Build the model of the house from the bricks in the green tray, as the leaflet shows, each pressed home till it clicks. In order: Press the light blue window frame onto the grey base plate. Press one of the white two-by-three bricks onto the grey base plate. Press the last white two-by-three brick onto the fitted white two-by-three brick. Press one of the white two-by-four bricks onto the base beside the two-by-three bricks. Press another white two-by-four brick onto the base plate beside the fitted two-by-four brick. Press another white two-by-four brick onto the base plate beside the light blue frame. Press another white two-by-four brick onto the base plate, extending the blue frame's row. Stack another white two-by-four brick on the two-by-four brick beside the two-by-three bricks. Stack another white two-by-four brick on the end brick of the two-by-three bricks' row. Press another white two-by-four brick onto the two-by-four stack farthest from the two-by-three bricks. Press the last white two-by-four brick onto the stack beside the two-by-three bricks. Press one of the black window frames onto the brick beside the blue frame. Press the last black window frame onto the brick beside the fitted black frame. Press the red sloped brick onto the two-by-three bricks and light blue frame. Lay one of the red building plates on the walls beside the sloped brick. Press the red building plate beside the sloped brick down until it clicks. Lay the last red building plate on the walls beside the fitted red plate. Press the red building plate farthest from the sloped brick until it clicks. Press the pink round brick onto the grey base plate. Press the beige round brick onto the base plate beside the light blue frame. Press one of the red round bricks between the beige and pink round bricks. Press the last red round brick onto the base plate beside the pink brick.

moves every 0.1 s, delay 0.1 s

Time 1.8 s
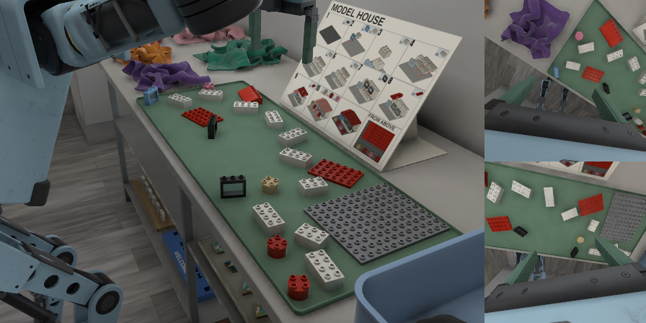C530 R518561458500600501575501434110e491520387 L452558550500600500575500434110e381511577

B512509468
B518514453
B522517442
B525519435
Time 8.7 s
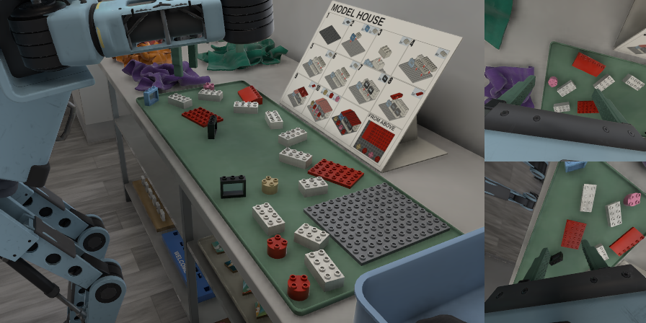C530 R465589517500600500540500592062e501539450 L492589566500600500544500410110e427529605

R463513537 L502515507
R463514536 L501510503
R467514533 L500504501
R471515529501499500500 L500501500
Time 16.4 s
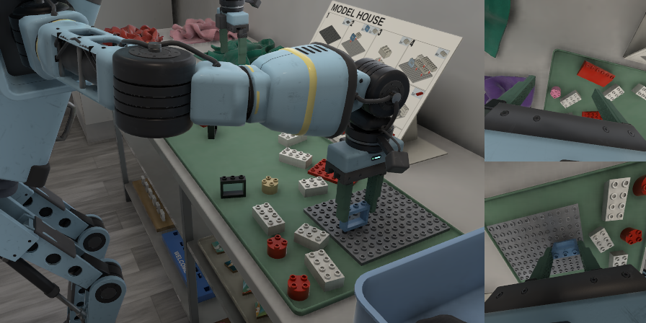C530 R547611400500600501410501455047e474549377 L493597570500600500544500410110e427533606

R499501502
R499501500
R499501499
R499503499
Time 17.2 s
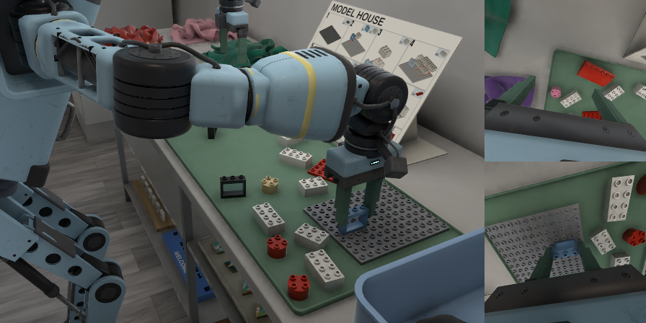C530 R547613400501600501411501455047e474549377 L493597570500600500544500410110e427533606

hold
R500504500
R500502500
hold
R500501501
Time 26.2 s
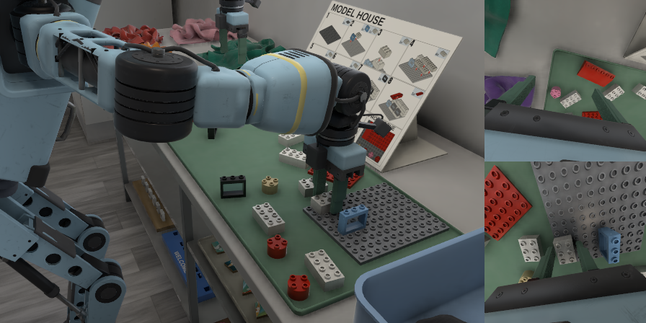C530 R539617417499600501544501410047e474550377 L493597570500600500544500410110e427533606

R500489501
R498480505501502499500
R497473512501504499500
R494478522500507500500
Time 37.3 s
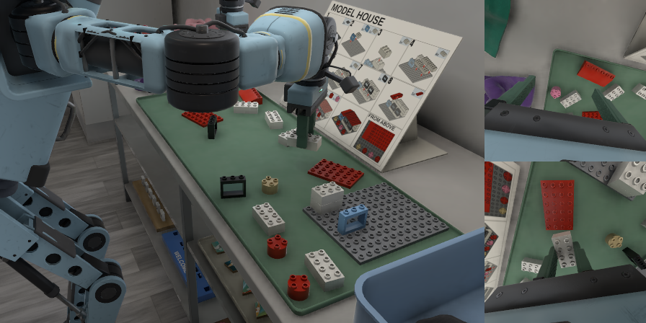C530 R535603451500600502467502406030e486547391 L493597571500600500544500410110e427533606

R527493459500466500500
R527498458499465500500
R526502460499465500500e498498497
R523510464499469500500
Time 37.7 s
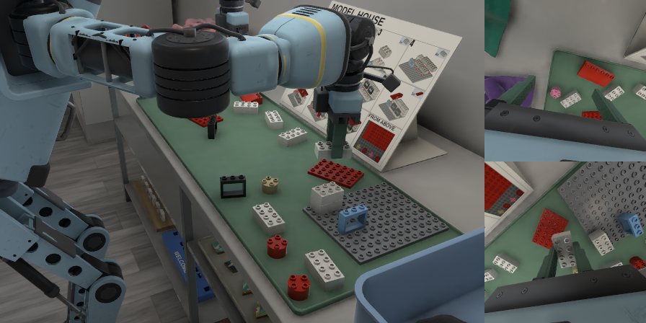C530 R547602433500600502518502402030e484547388 L493597570500600500544500410110e427533606

R519517471500475499500
R512521481500483499500
R506522490499491500500
R503517496499496500500
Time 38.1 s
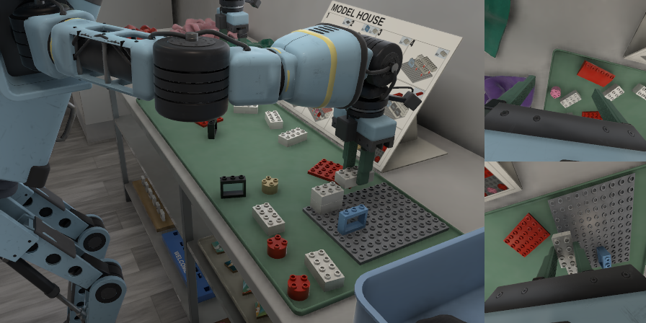C530 R552609424500600502542502409030e484548388 L493597570500600500544500410110e427533606

R501510499
R500505500
hold
hold
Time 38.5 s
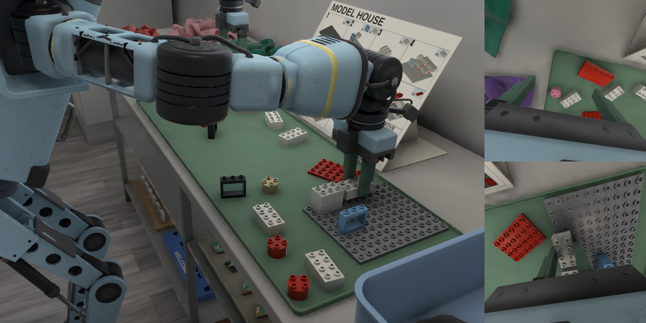C530 R553613424500600501544501410030e485550388 L493597570500600500544500410110e427533606

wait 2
R498503500
R496507499
R496509499
R497507499
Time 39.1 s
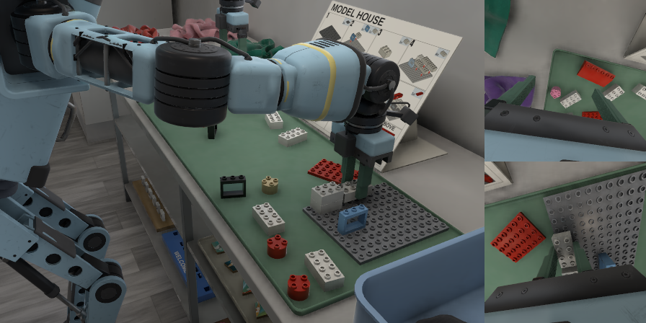C530 R552616424500600501544501410030e484551388 L493597570500600500544500410110e427533606

R499504498
R499502497
R499502499
R499502501
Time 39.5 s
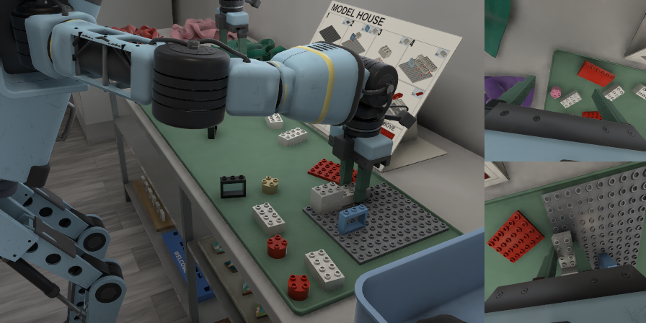C530 R551616423501600502544501410030e484551387 L493597571500600500544500410110e427533606

R499506501
R500510500
R500514500
R500518500
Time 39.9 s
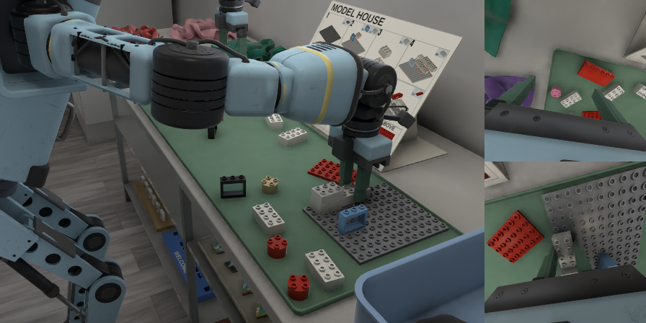C530 R551616423501600501544501410030e484551387 L493597571500600500544500410110e427533606

hold
R500515500500500501500
R500509500
R500504500
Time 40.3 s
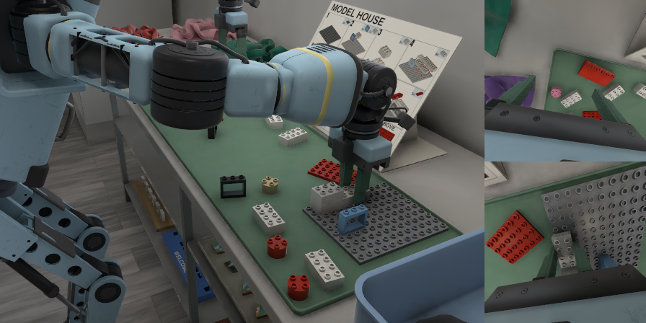C530 R551617423501600502544501410030e484551387 L493597571500600500544500410110e427534606

R500503500
hold
hold
hold
R500501501500500501516
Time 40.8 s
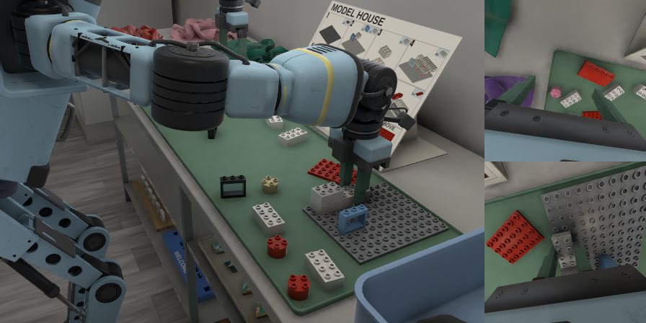C530 R551617423501600502544501410030e483551387 L493597571500600500544500410110e427533606

R500500501
R500496500
R500490500
R500479500e499491499
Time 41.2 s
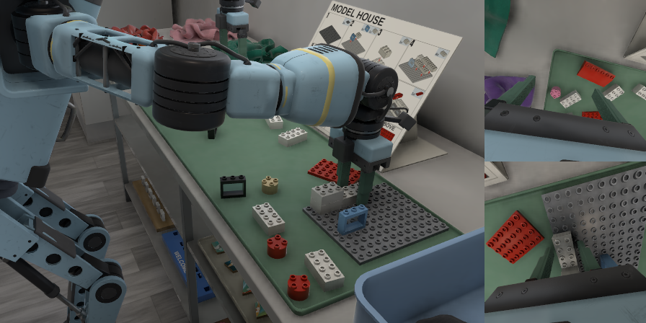C530 R551616423500600502544502410046e484551387 L493597571500600500544500410110e427533606

R499470503e499488499
R495471517500499500500
R489479533500497500500
R486488544500495500500
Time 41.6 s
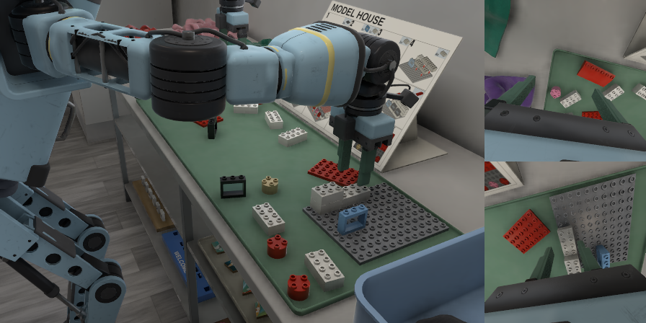C530 R550605428500600502545502411046e484547388 L493597570500600500544500410110e427533606

R484496547500495500500
R484501548500496500500
R484502548500496500500e512497518
R484502548500495500500e513495521
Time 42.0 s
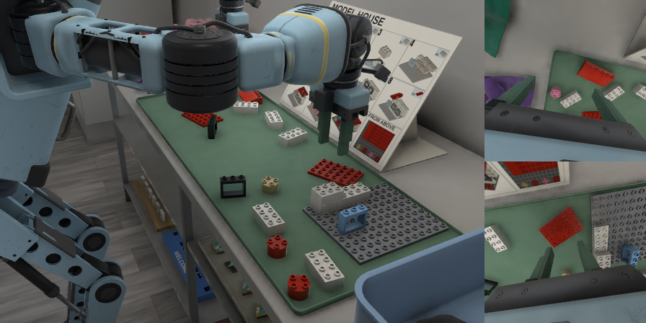C530 R543603449500600502551501414046e489547395 L493597570500600500544500410110e427533606

R484501548500495500500
R484502547500495500500
R484503546500495500500
R486504542501496500500
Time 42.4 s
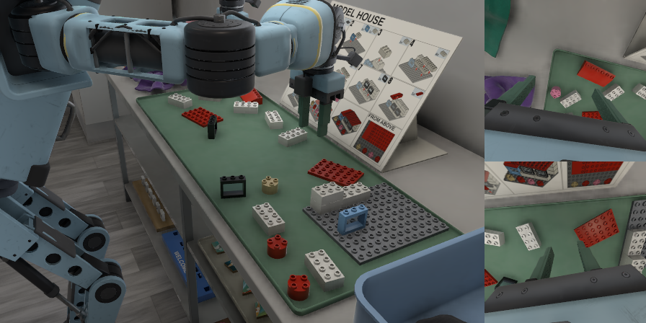C530 R536604469501600501557501418046e495546406 L493597570500600500544500410110e427533606

R488507536501497500500e509501522
R491510526500498500500e507501519
R493510519500498500500e505503514
R496509511e503503509
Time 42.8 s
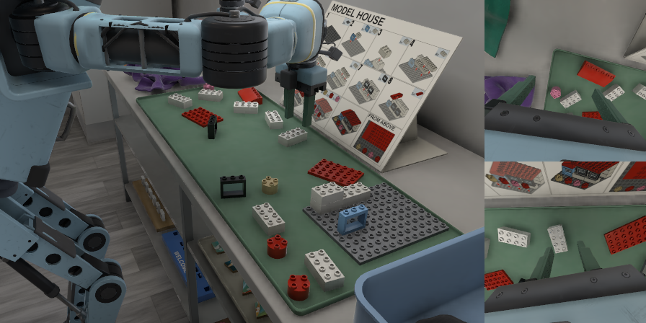C530 R531607484501600501561501421046e498547414 L493597571500600500544500410110e427533606

R498509504
hold
hold
hold
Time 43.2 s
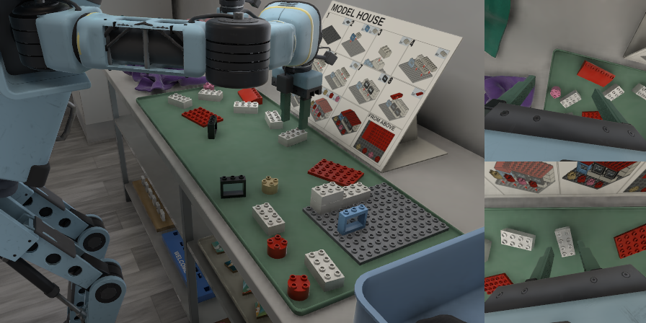C530 R530610485500600502561501421046e499548415 L493597570500600500544500410110e427533606

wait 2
R500505500
R500510500
R500515500
R500517500500501500500
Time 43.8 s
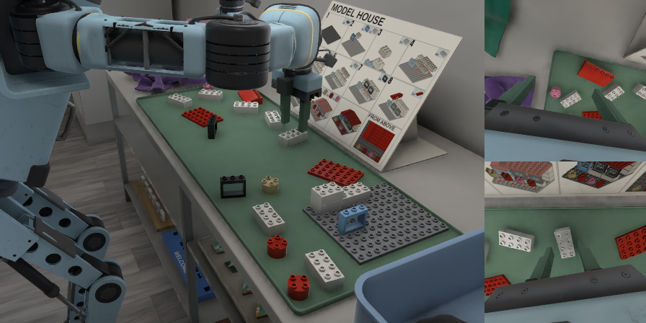C530 R530612485500600502561501421046e499550415 L493597570500600500544500410110e427533606

R500516500
R500512500
R500506500
hold
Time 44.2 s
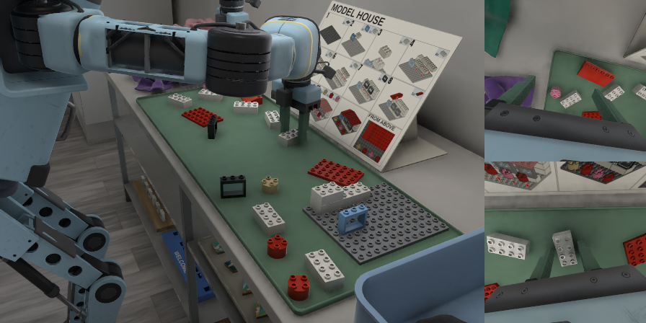C530 R530618486500600501561501420046e499552416 L493597570500600500544500410110e427533606

hold
R500500499500500500460
R500500500500500500460
R500500500500500500460
R500500500500500500467
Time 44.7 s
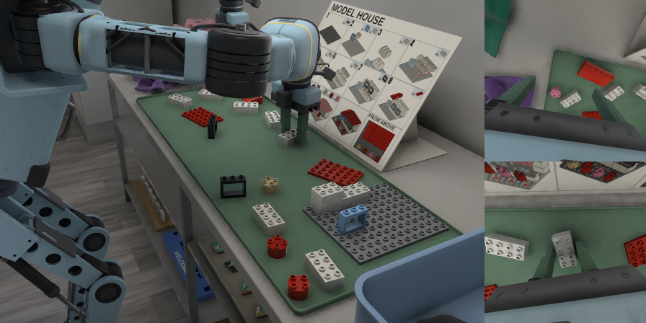C530 R531618485500600502561501420032e499552416 L493597570500600500544500410110e427533606

hold
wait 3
R500497500
R500491500
R504483495
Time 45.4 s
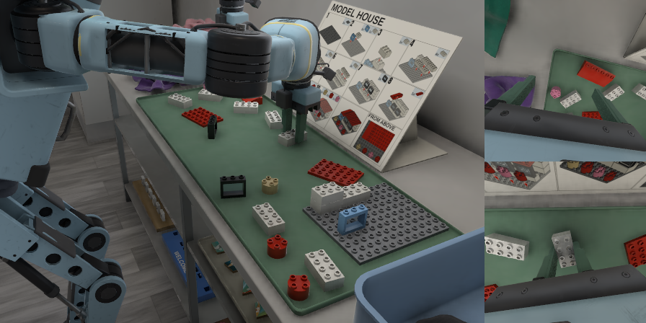C530 R530617485500600501561501420030e499552415 L493597570500600500544500410110e427533606

R510476487500501500500
R517476476500503500500e495488485
R524484464500504500500e493491481
R528491457500504500500e493496481
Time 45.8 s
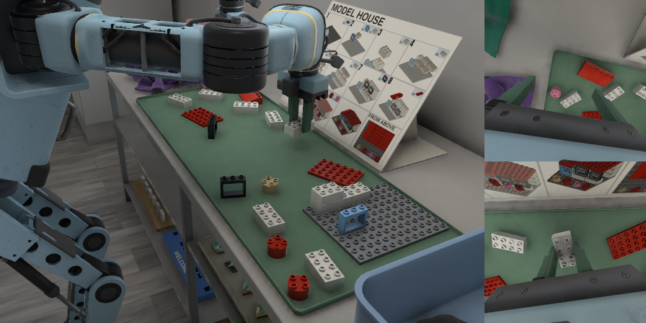C530 R536608478501600502558501419030e497548409 L493597571500600500544500410110e427533606

R530495455500505500500e494499484
R531498455499505500500e494500487
R530498455499505500500e495501489
R529499456500505500500e496499492
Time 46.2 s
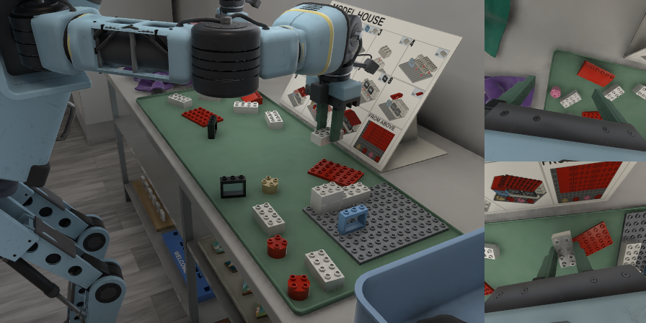C530 R549606458500600502552501415030e494547403 L493597570500600500544500410110e427533606

R530499455500505500500
R529500458500504500500
R525506462499504500500
R521509470499503499500
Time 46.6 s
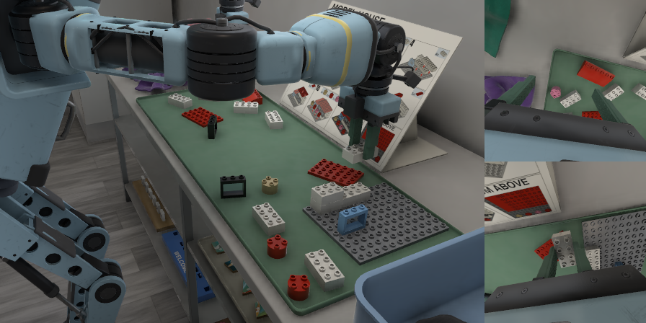C530 R561606439500600502546502411030e494548403 L493597570500600500544500410110e427533606

R515514479499502499500
R509515487
R504512494
R501507499
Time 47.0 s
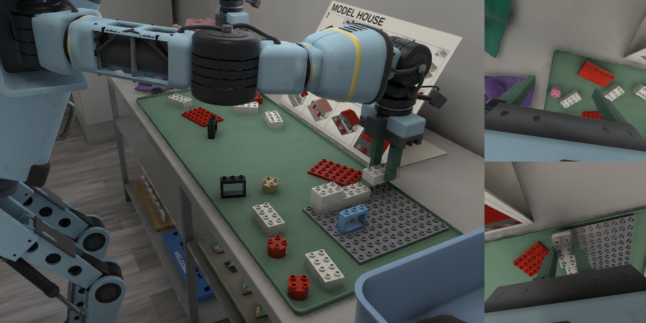C530 R567612431501600501544501410030e494551405 L493597570500600500544500410110e427533606

hold
hold
hold
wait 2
R497504500
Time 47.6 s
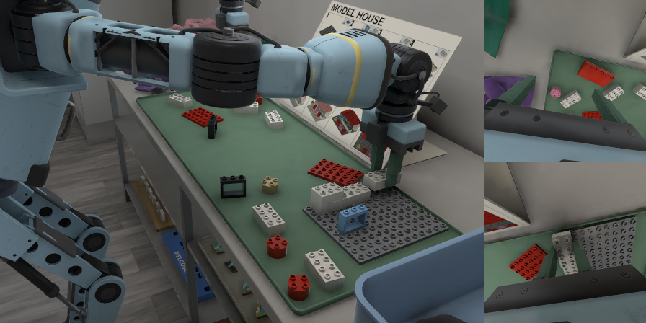C530 R567613431501600501544501410030e494551405 L493597570500600500544500410110e427533606

R495507499501500500500
R496508499
R498507499
R499504499
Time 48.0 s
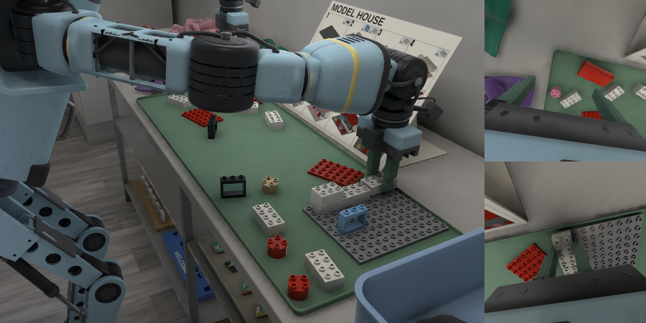C530 R566616431501600502544502410030e494552403 L493597570500600500544500410110e427533606

R499502497
R499502499
R499502501
R499505502
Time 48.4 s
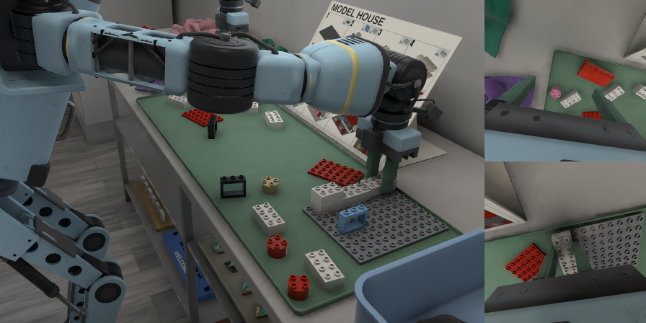C530 R565616430501600502544501410030e493552402 L493597570500600500544500410110e427533606

R500510501
R500514501
R500517500
R500517501
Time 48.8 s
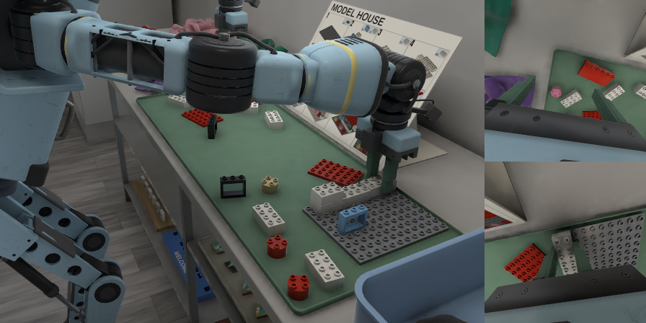C530 R566617430502600502544501410030e493553403 L493597571500600500544500410110e427533606

R500514501
R500509501
R500503500
R500502501
hold
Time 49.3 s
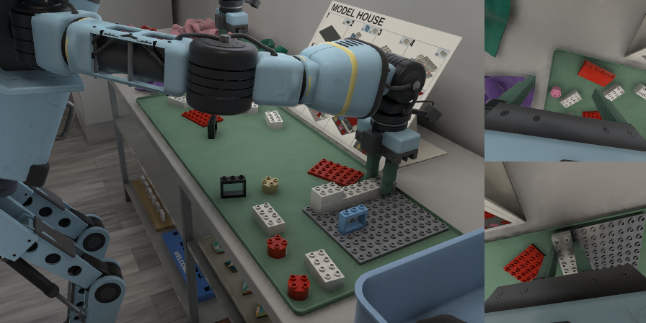C530 R566617430502600502544501410030e493553402 L493597570500600500544500410110e427533606

R500502501
hold
R500502501500500501516
R500501501
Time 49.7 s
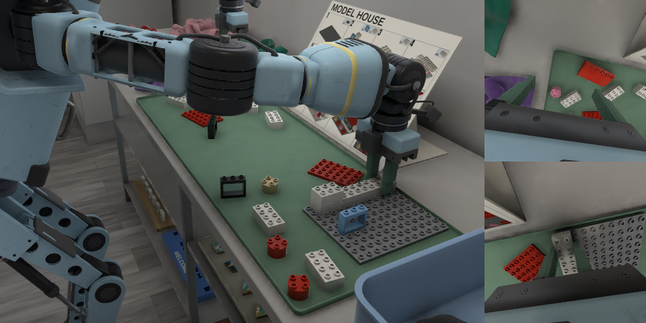C530 R565617430502600502544501410037e493553402 L493597570500600500544500410110e427533606

R500498500e501495501
R500493500
R499487499500499500500
R494478497500495500500
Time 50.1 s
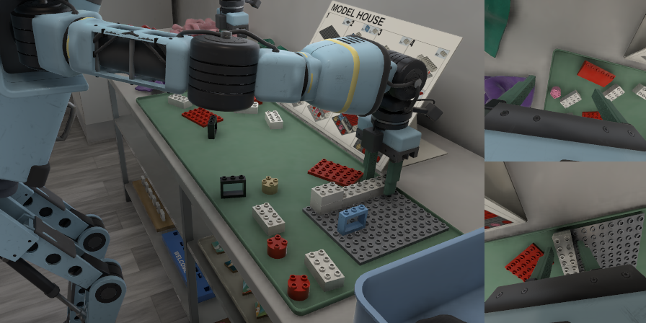C530 R565614430501600502544502410046e493551402 L493597571500600500544500410110e427533606

R486471493500488500500
R473476487500478500500
R462485483500469500500
R457492480500465500500
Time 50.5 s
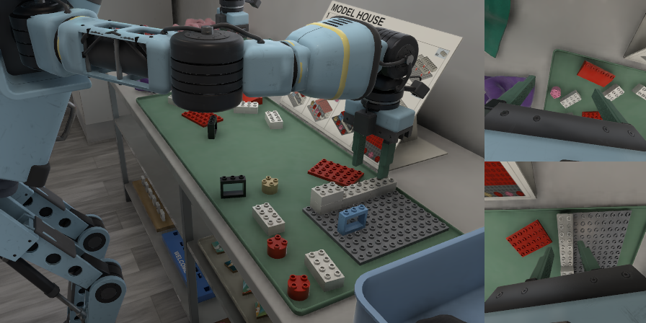C530 R554604425501600502570501428046e485548389 L493597571500600500544500410110e427533606

R456496480500464500500
R456498480499463501500
R455498480499463501500
R455498480500464501500
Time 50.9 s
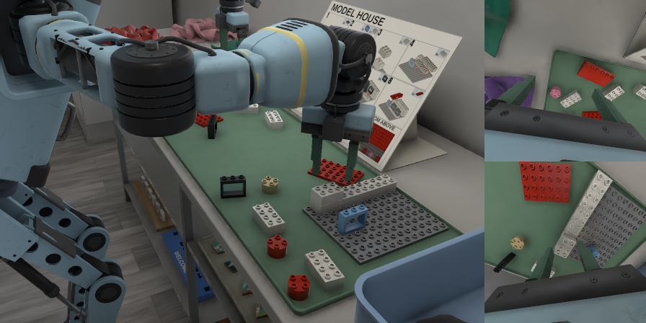C530 R535603417501600501597499475046e470548374 L493597571500600500544500410110e427533606

R456499480500464501500
R459502481500466501500
R464506484500470501500
R473511488500477500500e474503487
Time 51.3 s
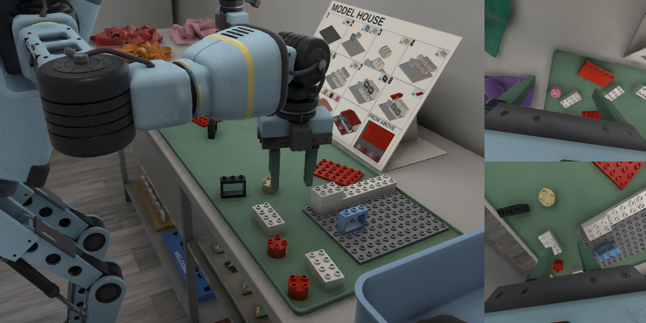C530 R519603410501600502598499520046e458548366 L493597570500600500544500410110e427533606

R481514492500484500500e482504491
R490513495500492501500e490502495
R496509498500497501500e497500498
R499506499e499500499
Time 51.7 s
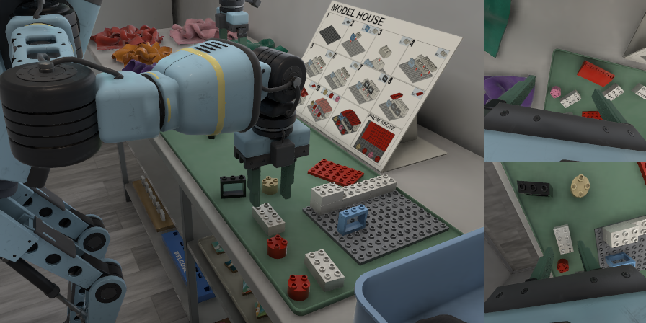C530 R512609407500600502592499540046e449549362 L493597570500600500545500410110e427533606

R500502500500500500500e500500500
Re501500500
hold
hold
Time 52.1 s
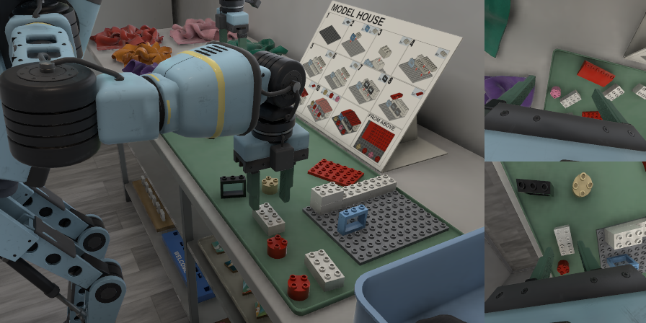C530 R512610407500600502592499540046e449549362 L493597570500600500544500410110e427533606

R500504501
R499510502500501500500
R499516502
R499518501
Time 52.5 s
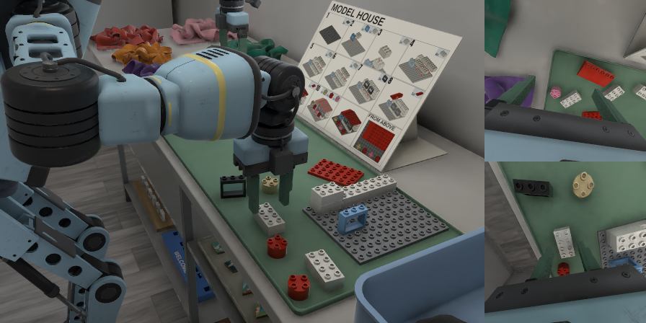C530 R512613407500600502592499539046e449549362 L493597570500600500544500410110e427533606

R499516500
R500512500
R500507500
hold
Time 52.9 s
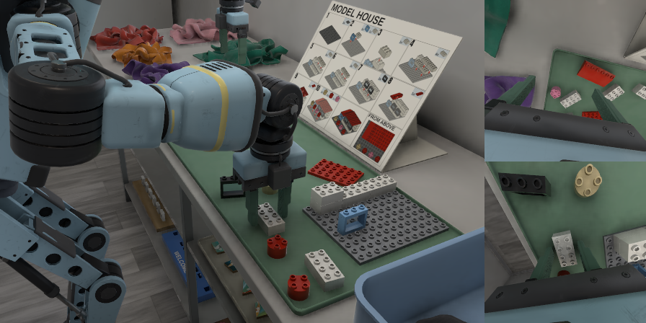C530 R512619407500600501592499539046e450549362 L493597570500600500544500410110e427533606

hold
R500500500500500500460
R500500500500500500460
R500500500500500500460
R500500500500500500469
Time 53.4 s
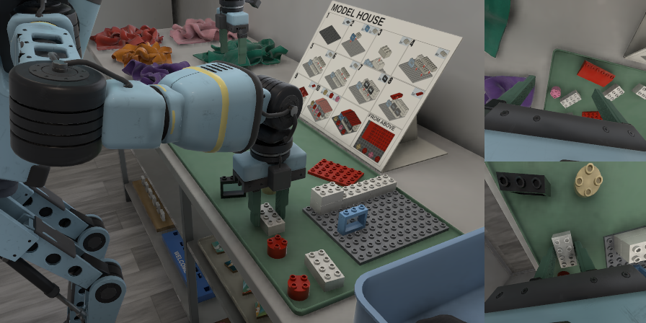C530 R512619407500600502592499539031e450549362 L493597570500600500544500410110e427533606

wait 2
R500499500
R500494500
R501487500
R504477500500503500500
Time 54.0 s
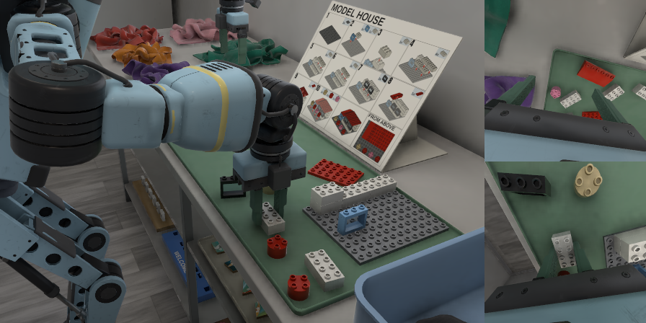C530 R512617407500600502592499539030e450549362 L493597570500600500544500410110e427533606

R509469501500508500500
R519471501500517500500
R529477502500526500500
R535485502500531500500
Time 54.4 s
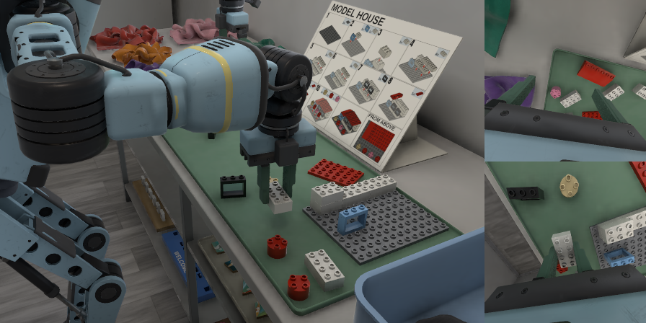C530 R518605407501600502598499521030e455549365 L493597570500600500544500410110e427533606

R537493502500533500500
R537497502500534500500
R537498502500534500500
R538498502499534500500e529496520
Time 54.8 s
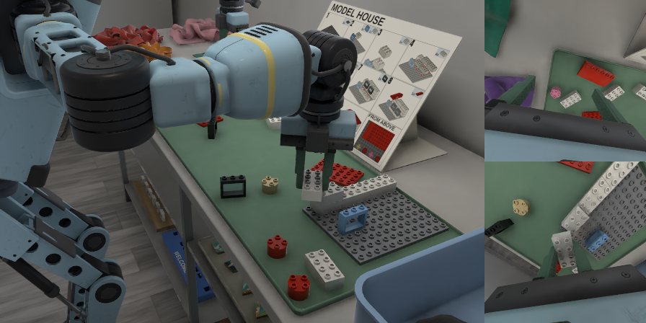C530 R534602408500600502596500471030e467548372 L493597570500600500544500410110e427533606

R538499502499534500500
R538500502499534499500
R535506502500533499500
R531513502500528499500
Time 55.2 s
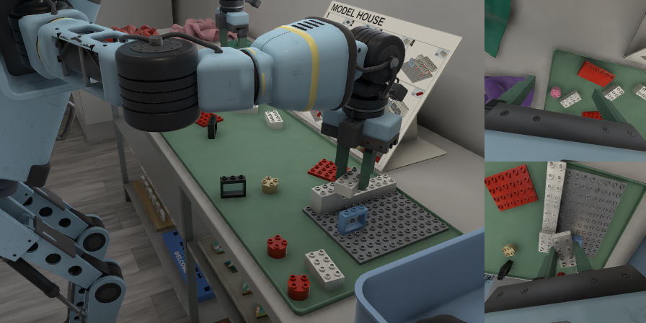C530 R550602409500600502569501428030e480547383 L493597571500600500544500410110e427533606

R524520501500522500500
R515523500499514500500
R508522500499507499500
R503516500500503499500
